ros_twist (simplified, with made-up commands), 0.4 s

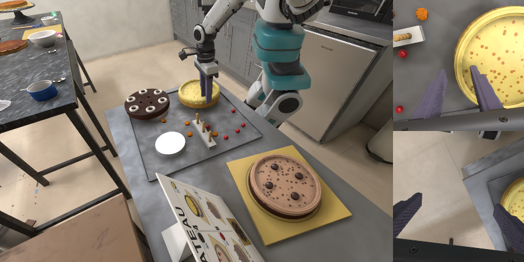R 373 -15 218, 0 0 -100, 0 100 0, 128. L 367 317 76, -1 0 -100, 44 -90 0, 42. Base. Camera 332 985 545, 9 -70 -71, -100 -8 -5

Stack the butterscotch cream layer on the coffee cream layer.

right_twist: {linear: {x: 0.000, y: 0.000, z: 0.000}, angular: {x: 0.00, y: 0.00, z: 0.00}}
right_gripper: {position: 0.128}
left_twist: {linear: {x: 0.000, y: 0.000, z: -0.023}, angular: {x: 0.00, y: 0.00, z: 0.00}}
left_gripper: {position: 0.042}
cmd_vel: {linear: {x: 0.000, y: 0.000}, angular: {z: 0.000}}
